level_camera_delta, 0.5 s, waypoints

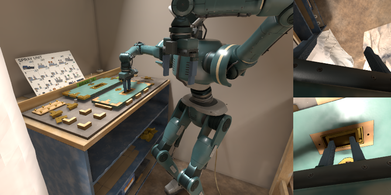R -132 399 1098, 1 100 0, -45 0 -89, 34. L 102 160 560, 0 100 0, 55 0 -84, 110. Base. Camera 461, 0 39 92, 100 1 0

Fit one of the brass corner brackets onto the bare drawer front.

R475475601500537500503 L500500500
